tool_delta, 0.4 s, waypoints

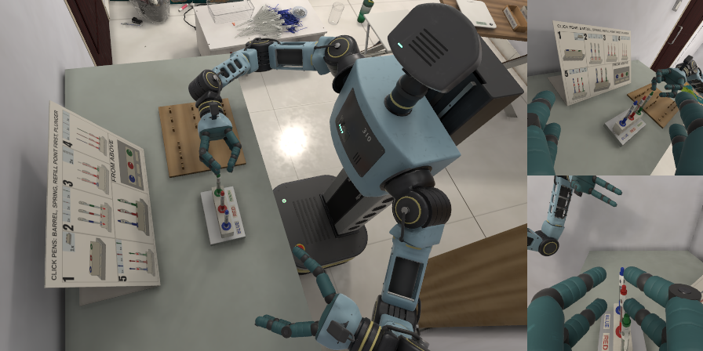R -16 664 360, 26 17 -95, -96 0 -27, 16, tips 18 -16 131, 19 16 131, -19 16 131, -19 -16 131. L 107 569 72, -79 30 54, 45 -32 83, 112, tips 19 66 131, 19 -66 131, -19 -66 131, -19 66 131. Base. Camera 875, 11 88 45, 99 -12 0

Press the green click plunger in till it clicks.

R490495501500500500499t500501500i500500500m500501500r500500500 L500500500500500500500 B500500500
